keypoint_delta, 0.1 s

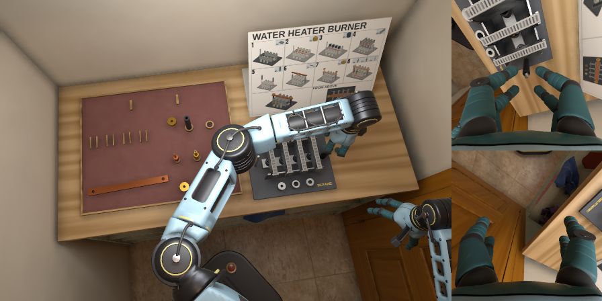R 463 942 88, 0 100 0, -68 0 73, 112, tips 19 -66 131, 19 66 131, -19 66 131, -19 -66 131. L 309 920 318, -1 100 0, 23 0 97, 26, tips 18 21 131, 19 -21 131, -19 -20 131, -19 21 131. Base. Camera 1077, 0 95 30, 100 0 0

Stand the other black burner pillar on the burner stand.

R499500500501500500501500500 L424494526481499505517499495t500500500i500500500m500500500r500500500 B500500500
